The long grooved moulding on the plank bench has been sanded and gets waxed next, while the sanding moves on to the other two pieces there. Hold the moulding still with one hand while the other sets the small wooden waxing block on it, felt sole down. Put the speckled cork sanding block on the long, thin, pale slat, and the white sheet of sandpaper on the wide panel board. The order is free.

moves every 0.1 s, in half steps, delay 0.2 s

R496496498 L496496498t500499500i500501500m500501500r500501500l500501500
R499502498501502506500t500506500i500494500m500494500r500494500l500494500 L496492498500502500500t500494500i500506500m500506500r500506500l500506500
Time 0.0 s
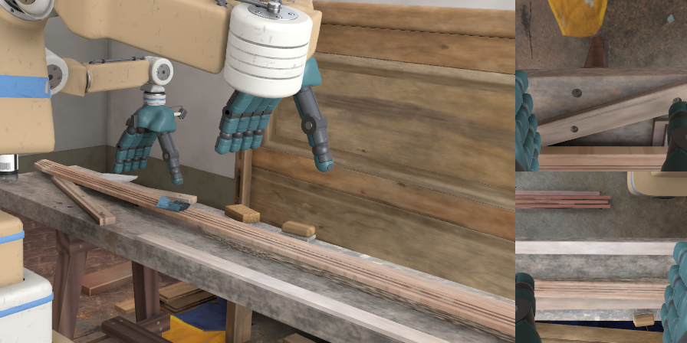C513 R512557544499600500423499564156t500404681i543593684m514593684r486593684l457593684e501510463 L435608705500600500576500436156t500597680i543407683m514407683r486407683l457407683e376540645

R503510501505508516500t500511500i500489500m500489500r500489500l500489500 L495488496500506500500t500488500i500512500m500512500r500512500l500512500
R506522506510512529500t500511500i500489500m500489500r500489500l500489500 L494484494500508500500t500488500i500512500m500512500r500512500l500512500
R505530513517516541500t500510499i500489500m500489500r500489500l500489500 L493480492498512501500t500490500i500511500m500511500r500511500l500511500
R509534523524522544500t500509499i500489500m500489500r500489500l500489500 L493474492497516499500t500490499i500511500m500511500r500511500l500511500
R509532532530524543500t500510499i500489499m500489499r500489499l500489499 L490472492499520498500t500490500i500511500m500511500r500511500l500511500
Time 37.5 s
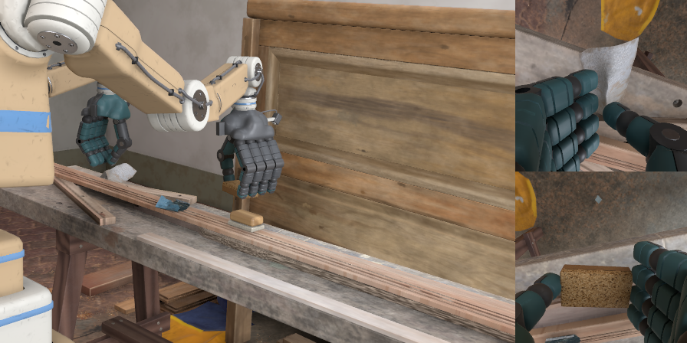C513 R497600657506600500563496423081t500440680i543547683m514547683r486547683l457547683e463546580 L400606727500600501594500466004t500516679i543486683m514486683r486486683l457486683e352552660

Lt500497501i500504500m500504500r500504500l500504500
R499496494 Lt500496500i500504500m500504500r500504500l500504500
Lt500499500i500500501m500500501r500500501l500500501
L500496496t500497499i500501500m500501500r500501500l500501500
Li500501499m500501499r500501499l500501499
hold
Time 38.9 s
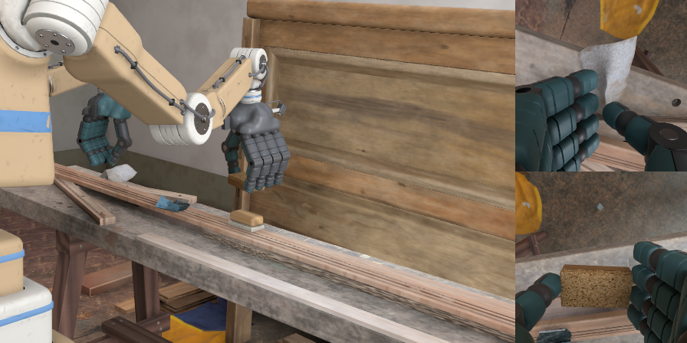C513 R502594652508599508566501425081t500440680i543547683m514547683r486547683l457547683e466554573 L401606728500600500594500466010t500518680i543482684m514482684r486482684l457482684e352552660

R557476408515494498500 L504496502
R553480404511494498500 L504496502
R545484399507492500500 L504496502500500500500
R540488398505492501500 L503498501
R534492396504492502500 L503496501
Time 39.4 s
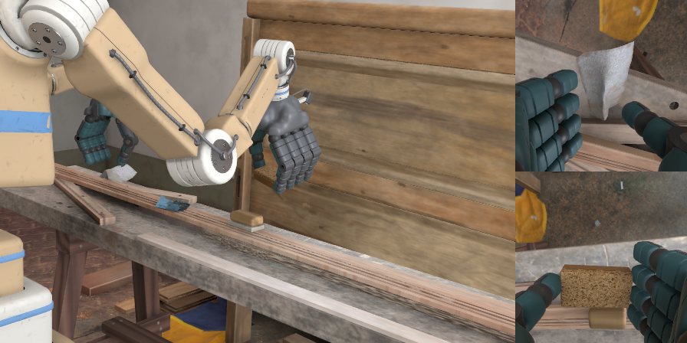C513 R517586630510596525570511430081t500440680i543547683m514547683r486547683l457547683e479566550 L402606729500600500594500465051t500539680i543463684m514463684r486463684l457463684e354550661

R529494392501492502500 L503496501
R522498392498492504500 L503496501
R515502391494492506500 L503498501500502500500
R510506392491492505500 L502506499
R508508391490494506500 L499512498
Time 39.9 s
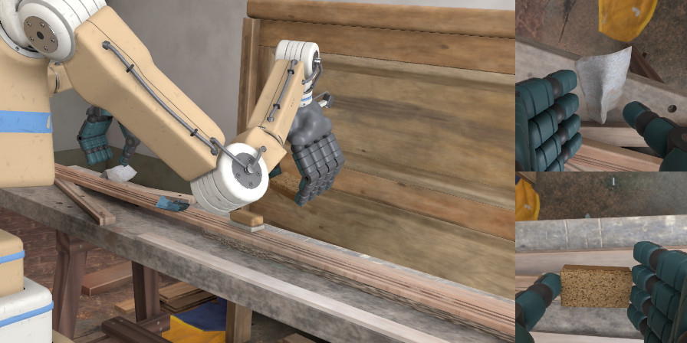C513 R525585602507596528575513436081t500440680i543547683m514547683r486547683l457547683e492566519 L403606730500600500594500465052t500540680i543462684m514462684r486462684l457462684e356548661

R503512391487496505500 L498518497
R501516395486496504500 L498520497
R500524398483496503500 L498520497
R501530400482498501500 L496520498
R501536407480498498500 L496518498
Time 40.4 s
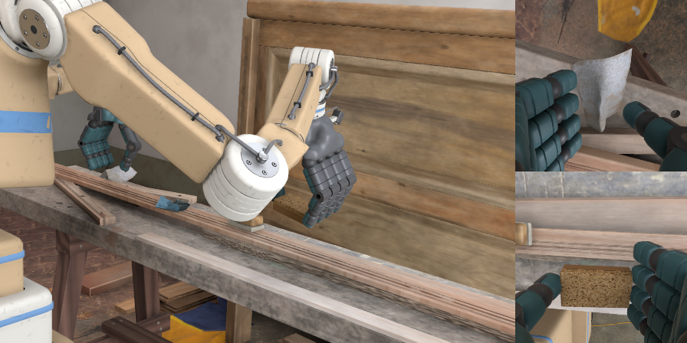C513 R526589573502598519578510439081t500440680i543547683m514547683r486547683l457547683e497557489 L404611730500600499593500464052t500540680i543462684m514462684r486462684l457462684e358548661

R501540416481496495500 L498514497
R500532437485496495500 L499508498
R499522459490498494500
R499508479
hold
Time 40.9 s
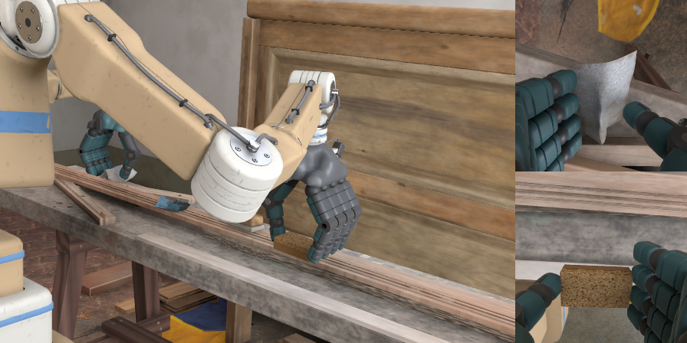C513 R527599549504600503580499441081t500440680i543547683m514547683r486547683l457547683e494553472 L404616730500600499593500464052t500540680i543462684m514462684r486462684l457462684e359548660

hold
hold
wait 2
R498496501
hold
R498496501
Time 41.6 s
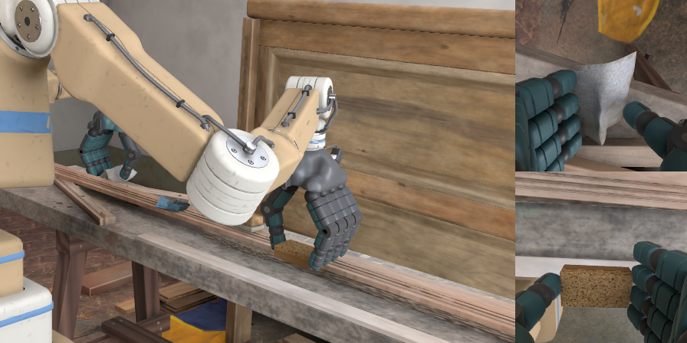C513 R527601547506600501581496441081t500440680i543547683m514547683r486547683l457547683e493553471 L404616730500600500593500464052t500540680i543462684m514462684r486462684l457462684e359549660

hold
R497496499
Lt500498500i500503500m500503500r500503500l500503500
R496498498 L496498498t500495500i500506500m500506500r500506500l500506500
R496502498 L496500498
R496506498 L496502498t500495500i500506500m500506500r500506500l500506500
R497508495 L498502497t500495500i500506500m500506500r500506500l500506500
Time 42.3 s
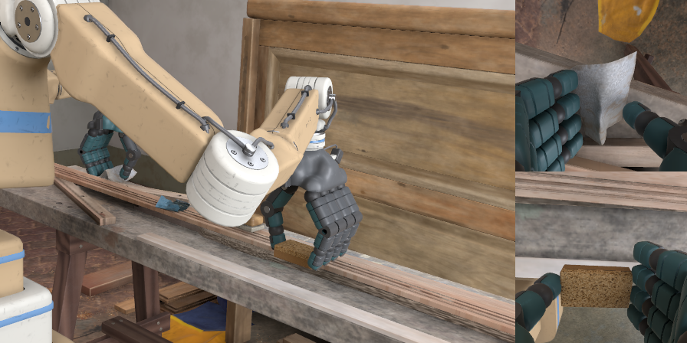C513 R527601547506600501581496441081t500440680i543547683m514547683r486547683l457547683e493554471 L404616730500600500593500464049t500539680i543465684m514465684r486465684l457465684e358549660

R496512493499500498500 L498500497t500495500i500506500m500506500r500506500l500506500
R494514494 Lt500495500i500506500m500506500r500506500l500506500
R492514495 Lt500495500i500506500m500506500r500506500l500506500
R495516496 Lt500495500i500506500m500506500r500506500l500506500
R498516497 Lt500495500i500506500m500506500r500506500l500506500
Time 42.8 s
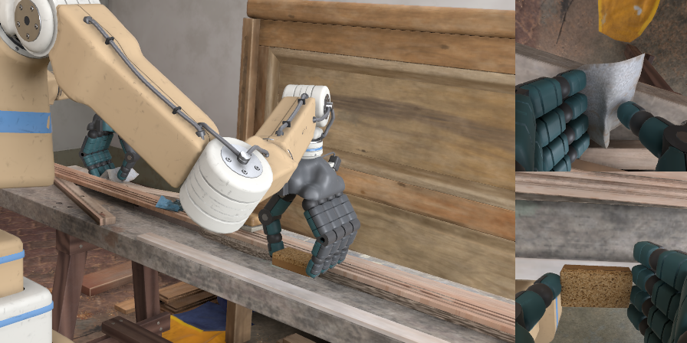C513 R526605546506600501580495441081t500440680i543547683m514547683r486547683l457547683e491556471 L403617730500600499593500464033t500533680i543474684m514474684r486474684l457474684e359549660

R498514497 Lt500495500i500506500m500506500r500506500l500506500
R496512498 Lt500495500i500506500m500506500r500506500l500506500
R496512498 Lt500495500i500506500m500506500r500506500l500506500
R499510498 Lt500495500i500506500m500506500r500506500l500506500
R499508498 Lt500495500i500506500m500506500r500506500l500506500
